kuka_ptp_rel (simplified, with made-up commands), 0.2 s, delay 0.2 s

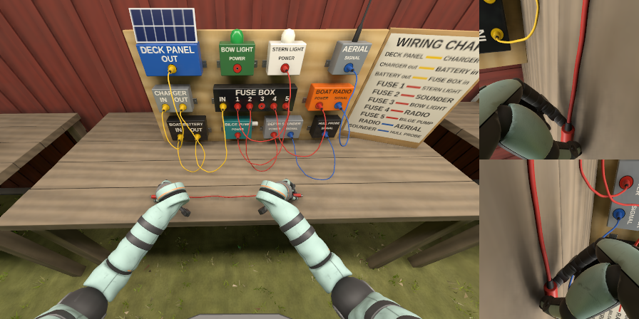R joints 32 7 -25 92 1 -115 50, 527 -212 10, -4 -70 -71, 100 -5 0, 4, tips 12 28 104, 13 52 104, 6 37 58. L joints 27 22 -22 99 9 -109 46, 523 306 10, -2 71 -71, -100 -3 0, 12, tips 12 -22 104, 13 -57 105, 6 -36 62. Torso joints 233. Base. Head 0 36. Camera 151 0 561, 72 0 -70, 0 -100 0

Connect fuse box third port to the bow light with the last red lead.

R: PTP_REL {A1 0.06, A2 -0.01, A3 -0.06, A4 -0.25, A5 -0.03, A6 0.13, A7 0.08}
R: GRIP(10.2)
R: SET_thumb({thumb_x 0.4, thumb_y -1.5, thumb_z 0.9})
R: SET_index({index_x 0.0, index_y 1.6, index_z 0.2})
R: SET_middle({middle_x 0.1, middle_y 0.1, middle_z 1.9})
L: PTP_REL {A1 5.17, A2 7.39, A3 -9.71, A4 0.17, A5 9.90, A6 -3.17, A7 11.08}
